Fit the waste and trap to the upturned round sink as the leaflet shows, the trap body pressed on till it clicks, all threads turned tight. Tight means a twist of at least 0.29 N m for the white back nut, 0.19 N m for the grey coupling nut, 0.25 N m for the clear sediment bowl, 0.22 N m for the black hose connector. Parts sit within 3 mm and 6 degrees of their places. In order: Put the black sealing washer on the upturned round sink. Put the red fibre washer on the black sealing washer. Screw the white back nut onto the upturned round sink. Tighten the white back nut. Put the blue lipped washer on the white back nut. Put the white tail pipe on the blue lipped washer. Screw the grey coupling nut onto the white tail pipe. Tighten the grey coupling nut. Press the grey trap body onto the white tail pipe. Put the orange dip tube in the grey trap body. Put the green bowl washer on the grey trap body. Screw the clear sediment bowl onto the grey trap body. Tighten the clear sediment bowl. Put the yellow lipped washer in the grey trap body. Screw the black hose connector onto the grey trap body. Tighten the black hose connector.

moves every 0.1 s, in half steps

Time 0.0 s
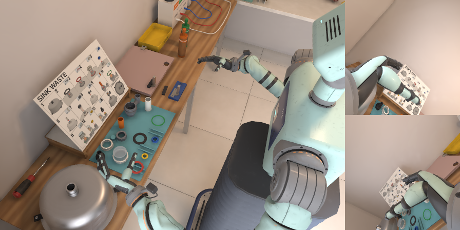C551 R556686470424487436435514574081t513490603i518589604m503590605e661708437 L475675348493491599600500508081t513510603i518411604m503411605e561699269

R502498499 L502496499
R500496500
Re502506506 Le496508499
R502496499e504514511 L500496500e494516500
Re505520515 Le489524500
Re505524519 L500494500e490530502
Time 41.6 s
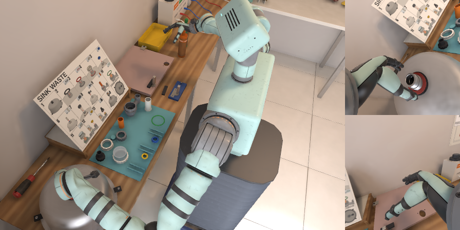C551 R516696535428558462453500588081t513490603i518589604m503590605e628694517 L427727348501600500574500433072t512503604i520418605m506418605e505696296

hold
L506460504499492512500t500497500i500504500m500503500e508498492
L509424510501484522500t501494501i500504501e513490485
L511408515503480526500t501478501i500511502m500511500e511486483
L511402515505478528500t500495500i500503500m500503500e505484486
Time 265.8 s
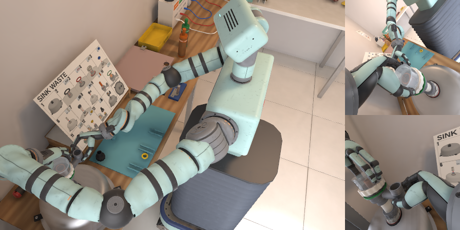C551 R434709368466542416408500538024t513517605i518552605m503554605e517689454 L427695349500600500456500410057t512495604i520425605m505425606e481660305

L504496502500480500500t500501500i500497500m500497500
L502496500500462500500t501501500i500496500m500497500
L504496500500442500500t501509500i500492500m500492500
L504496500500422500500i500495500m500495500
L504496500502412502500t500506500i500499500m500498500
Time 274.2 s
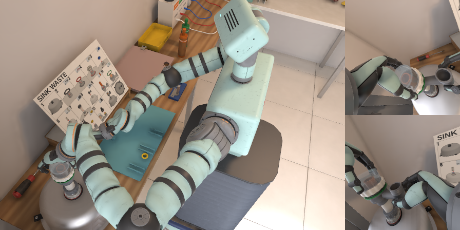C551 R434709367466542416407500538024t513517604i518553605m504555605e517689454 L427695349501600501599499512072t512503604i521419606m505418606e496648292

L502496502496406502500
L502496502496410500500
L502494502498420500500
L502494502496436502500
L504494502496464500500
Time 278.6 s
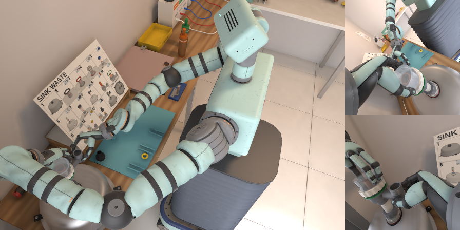C551 R434709367466542416407500538024t513517605i518553605m504555605e517689454 L427695349500600500454500411054t513494604i520427605m505426605e481663305

Lt499489500i500505500m501505500
L502496502500496500500t500496500i500502500m500502500
L504496502500492500500t500501500i500499500m500499500
L504496500500486500500
L504496500500470500500t501502500i500498500m500498500
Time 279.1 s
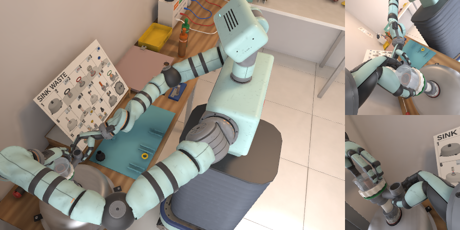C551 R434709367466542416407500538024t513517605i518553605m504555605e517689454 L427695349500600500463500407058t512496604i520425605m505425605e482663304

L504498500500450500500t501502500i500497500m500498500
L504496500500430500500t501507500i500494500m500494500
L504496500500414500500t500507500
L504496500502408502500
L502496502502408502500t500502500
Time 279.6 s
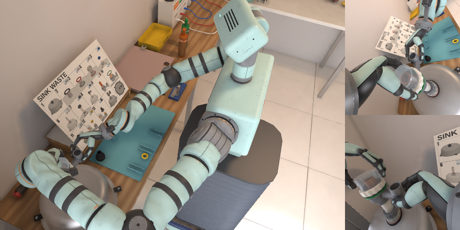C551 R434709367466542416407500538024t513517605i518553605m504555605e517689454 L427695349500600499535499407071t513503604i520419605m505419605e495657292

L502496502502408500500
L504496502500408502500
L504496502500408502500
L504496502502408502500
L502496502500406502500
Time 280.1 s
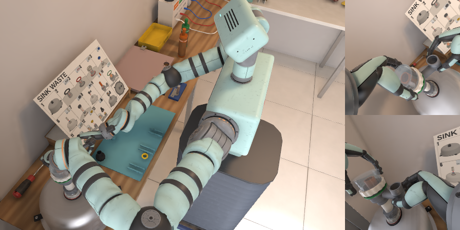C551 R434709367466542416407500538024t513517605i518553605m504555605e517689454 L427696349501600500595499468072t513503604i520419605m505419605e502644289

L502496502500406502500
L502496500500408502500
L502496500498408500500
L502496502498406500500
L502494502498408500500
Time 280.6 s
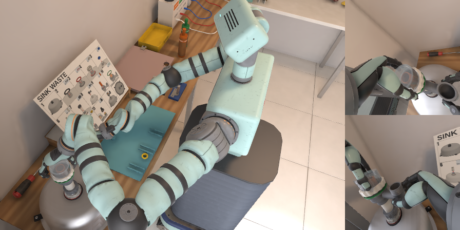C551 R434709367466542416407500538024t513517605i518553605m504555605e517689454 L427696349500600502589499546072t513503604i520419605m505419605e489652296

L502494502496420500500
L504496502496436500500
L504496502496464500500
hold
hold
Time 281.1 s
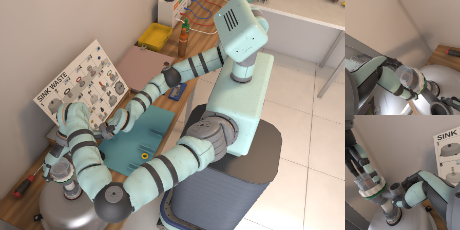C551 R434709367466542416407500538024t513517605i518553605m504555605e517689454 L427695349500600500557500582072t513503604i520419605m505419605e481651305

L504496500500500500500
Lt500497500i500503500m500503500
Lt500495500i500505500m500505500
Lt500495500
Lt500495500i500505500m500505500
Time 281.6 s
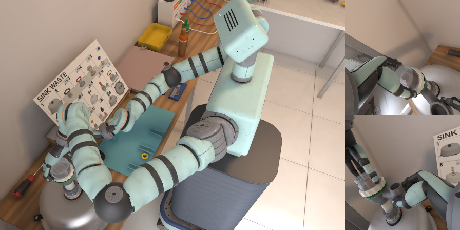C551 R434709367466542416407500538024t513517605i518553605m504555605e517689454 L427695349500600500557500582062t513498605i520424605m505423605e481651305

Lt500495500i500505500m500505500
Lt500495500i500505500m500505500
Lt499500500i500505500m500505500
Lt500499500i499500500m500501500
Lt500493500i499502500m500502500
Lt501487500i499504500m500504499
L504496502500504500500t501484499i500507500m500506499
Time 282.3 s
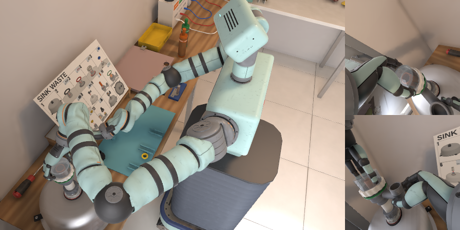C551 R434709367466542416407500538024t513517605i518553605m504555605e517689454 L427695349500600500557500582056t513496604i520427605m505427605e481651305

L504496502500522500500
L502496500500546500500t500485499i500508500m500507499
L504498500500570500500i499509500
L504498500500586500500
L504496500502594500500
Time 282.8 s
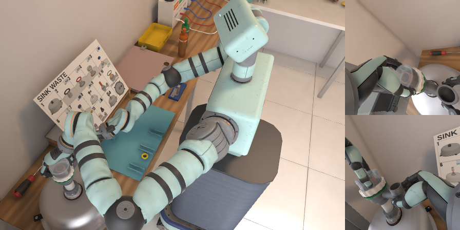C551 R434709367466542416407500538024t513517605i518553605m504555605e517689454 L427695349501600500590500544054t513494604i520427605m505428605e489653296

L504496502502598500500
L502498502502598500500
L502498502502596500500
L504496502502594500500
L502496502502594500500
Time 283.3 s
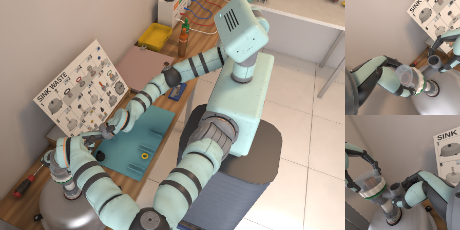C551 R434709367466542416407500538024t513517605i518553605m504555605e517689454 L427696349501600499590499456054t513494604i520427605m505427605e502646288

L502498500502596500500
L502498500502596500500
L502496500502596500500
L504496502500596500500
Rt502513497i499492498m499497499 L504498502500596500500
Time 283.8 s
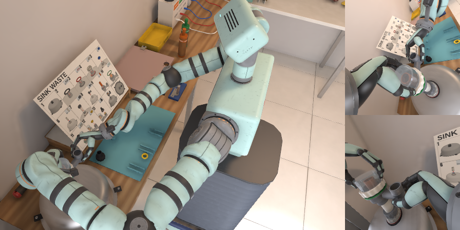C551 R434709367466542416407500538024t513517605i518553605m504555605e517689454 L427696349500600500520500402054t513494604i520427605m505427605e493659293

Rt502514497i499491498 L504498502500594500500
Rt502516496i499490497m500496498 L504496502498582502500
Rt502517496i500489496 L502496502498566502500
Rt502518496i500488496 L502496502498538500500
Rt502515497i499490497 L504496502498512500500
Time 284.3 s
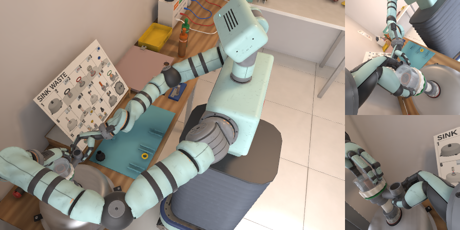C551 R434709367466542416407500538024t514517605i518552606m504555605e517689454 L427696349500600501455501411054t513494604i520427605m505427605e481664305

Rt501513497i499492497m500497499
hold
Lt500489500i500506500m500506500
Lt500496500i500502500m500502500
L504496500500498500500t500501500i500499500m500499500
L504496500500492500500t500501500
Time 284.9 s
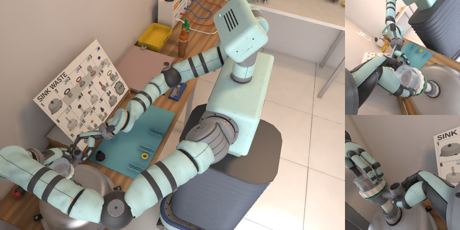C551 R434709367466542416407500538024t513517604i518553605m504555605e517689454 L427696349500600500455500411056t512495604i520426605m505427605e481664305

L504496500500484500500t500502500i500498500m500498500
L504496500500470500500t500502500i500498500m500498500
L504496500500452500500t501506500i500494500m500494500
L504496500500430500500t501506500i500494500m500493500
L504496500500414500500
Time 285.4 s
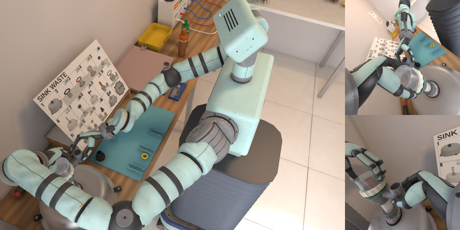C551 R434709367466542416407500538024t513517604i518553605m504555605e517689454 L427696349501600499492499400068t513501604i520421606m505421605e488663297

L504496500500408502500t500502500
L502496500502408502500
L502496502502408502500m501500500
L504496502500406502500
L504496502500408500500
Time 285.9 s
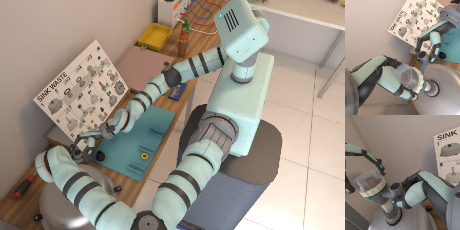C551 R434709367466542416407500538024t513517604i518553605m504555605e517689454 L427696349501600499572499431072t513503604i520419606m505418605e501648288

L504496502502408500500
L502498502502408502500
L502496502500406502500
L502496502498406502500
L502496502498408502500
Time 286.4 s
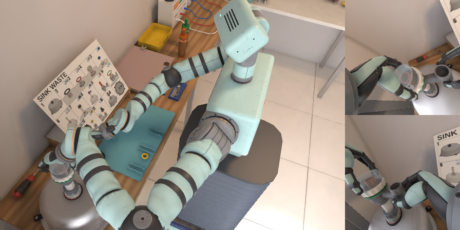C551 R434709367466542416407500538024t513517604i518553605m504555605e517689454 L427696349501600501599499513072t513503604i520419606m506418605e496650291

L502496502498408500500
L504496502496408500500
L504494502496420500500
L502494502496436500500
L502494500496464500500
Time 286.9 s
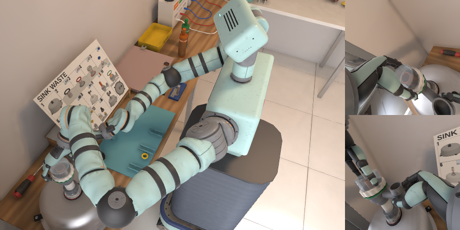C551 R434709367466542416407500538024t513517604i518553605m504555605e517689454 L427696349500600501561500579072t513503604i520419606m506418605e482652304

L504496502498488500500
L504496500
hold
Lt500497500i500502500m500502500
Lt500495500i500504500m500505500
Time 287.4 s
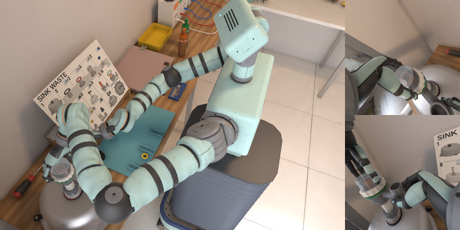C551 R434709367466542416407500538024t513517604i518553605m504555605e517689454 L427696349500600500557500582071t513502604i520419606m506418605e481652305

Lt500495500i500504500
Lt500495500i500504500m500505500
Lt500495500i500504500m500505500
Lt500495500i500504500m500505500
Lt499500500i500504500m500505500
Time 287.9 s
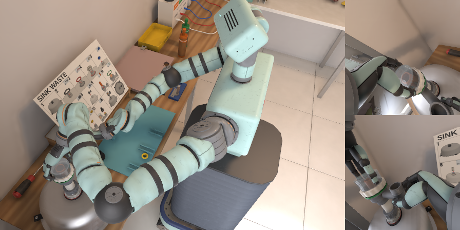C551 R434709367466542416407500538024t513517604i518553605m504555605e517689454 L427696349500600500557500582057t513496604i520426605m506426605e481652305

Lt500501500i500504500m500505500
Lt500496500i500501500m500501500
Lt501488500i500502500m500502499
Lt501483499i499504500m500504499
L504496502i499505500m500506499
L504496502500504500500t500484499i499507500m500508499
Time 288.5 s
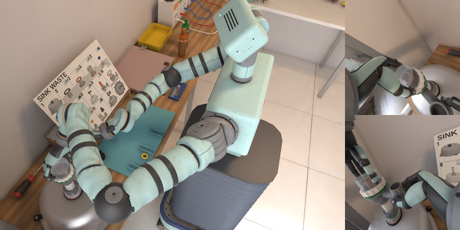C551 R434709367466542416407500538024t514517604i518553605m504555605e517689453 L427696349500600500557500582055t513494604i520427605m506427605e481652305

L502496500500524500500
L502496500500546500500t500485499i500508500
L504498500500570500500
L504498500502588500500
L504498500502594500500
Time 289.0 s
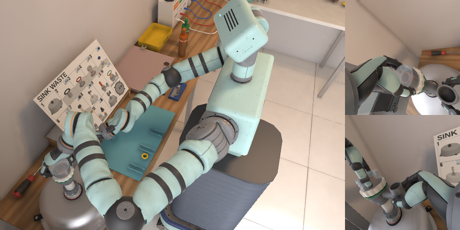C551 R434709367466542416407500538024t514517604i518553605m504555605e517689454 L427696349501600500585499552054t513494604i520427605m506428605e489654296

L504498502500596500500
L504498502500598500500
L504498502502598500500
L502498502502596500500
L502498500502594500500
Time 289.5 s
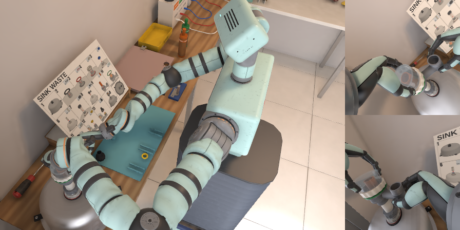C551 R434709367466542416407500538024t513517604i518553605m504555605e517689454 L427696349501600499589499455054t513494604i520427605m506427605e501646288

L502498500502594500500
L502498502502596500500
L502498502502596498500
L504498502500596498500
L504498502500596500500
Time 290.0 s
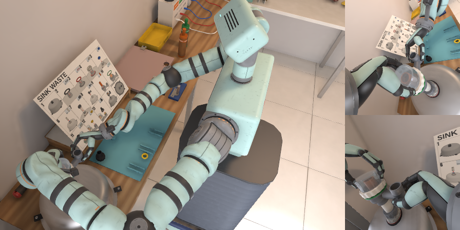C551 R434709367466542416407500538024t513517604i518553605m504555605e517689454 L427696349500600500529500404054t513494604i520427605m506427605e493660293

L504496502500594500500
L504496502498582500500
Rt501514497i499490497 L502498502498566500500
Rt501516497i499489497 L502496502498538500500
Rt501518496i499488497m500496499 L504496500
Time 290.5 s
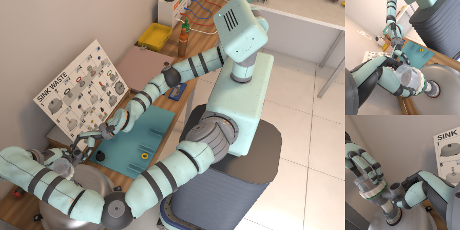C551 R434709367466542416407500538024t513517604i517553605m504555605e517689454 L427696349500600500455500411054t513494604i520427605m506427605e481664305

Rt501516497i500489497
Rt501517496i500488496 L504496500500500500500
Lt501489500i499506500m500506500
Rt501512498i499491497m500497499 L504496500500498500500t500496500i500502500m500502500
L504496500500496500500t500501500i500499500m500499500
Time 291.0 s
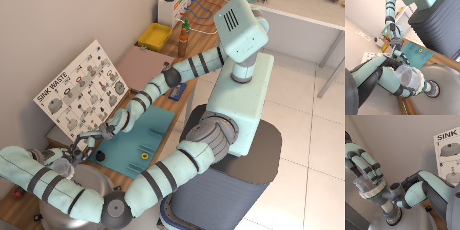C551 R434709367466542416407500538024t513517604i518552606m504555605e517689454 L427696349500600500454500411055t513494604i520427605m506427605e481664305

L504496500500492500500t500501500i500499500m500499500
L504496500500486500500t500502500i500498500m500498500
L504498500500470500500t500502500i500498500m500498500
L502496502500452500500t500506500i500494500m500495500
L504496500500430500500t500507500i500494500m500494500
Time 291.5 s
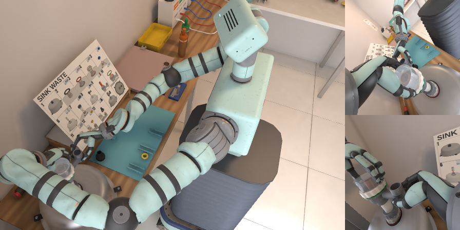C551 R434709367466542416407500538024t513517605i518553606m504555605e517689454 L427696349500600499477499403062t512498604i520423605m506423606e485664301

L504496500500414500500
L504496500500408502500
L504496500502408502500
L502496502502408502500
L502496502502408500500
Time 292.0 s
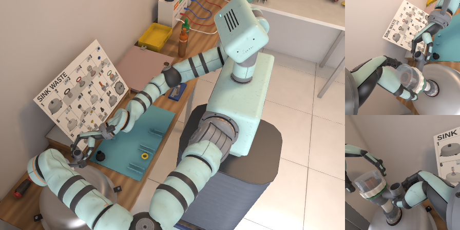C551 R434709367466542416407500538024t513517605i518553606m504555605e517689454 L427696348500600499559499419072t512503604i520418605m506419606e499652289

L504496502502408500500
L504498502500408502500
L504496502500408502500
L502494502500406502500
L502496502498406502500
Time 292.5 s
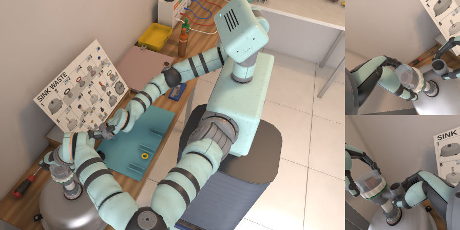C551 R434709367466542416407500538024t513517605i518553606m504555605e517689454 L427696349501600501600499495072t512503604i520418605m506419606e498648290

L502496502498408500500
L502496502498408500500
L502496502498410500500
L502496502496420500500
L504494502496436500500
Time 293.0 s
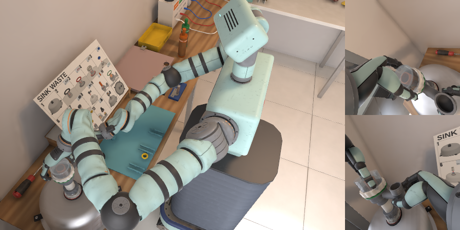C551 R434709367466542416407500538024t513517605i518553606m504555605e517689454 L427696349500600501570499571072t512503604i520418605m506419606e484654302

L504494502496462500500
hold
hold
hold
Lt501497500i500502500m500502500
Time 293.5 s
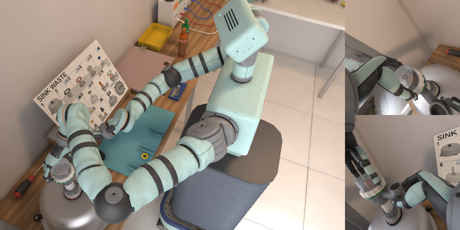C551 R434709367466542416407500538024t513517605i518553606m504555605e517689454 L427696349500600500557500582072t512503604i520418605m506419606e481652305

Lt501495500i500505500m500504500
Lt500495500m500504500
Lt500495500i500504500m500505500
Lt500495500i500505500m500505500
Lt500495500m500505500
